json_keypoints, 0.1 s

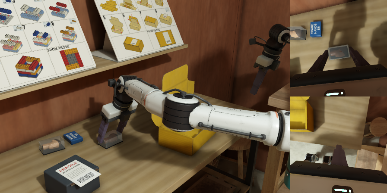R 400 -256 154, 25 0 -97, 0 -100 0, 0. L 721 271 36, 43 -4 -90, -7 -100 1, 82. Base. Camera -82 975 618, 62 -69 -37, -74 -67 1
{"right": {"points": [369.7, -256.0, 269.5, 400.3, -245.6, 153.5, 400.3, -265.6, 153.5]}, "left": {"points": [669.6, 275.6, 144.2, 717.3, 220.4, 36.2, 724.1, 321.9, 35.2]}, "base": [0.0, 0.0, 0.000]}

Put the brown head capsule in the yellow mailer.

{"left": {"points": [665.9, 276.2, 165.1, 714.1, 222.0, 57.2, 720.6, 321.7, 56.3]}, "base": [0.0, -0.1, 0.000]}
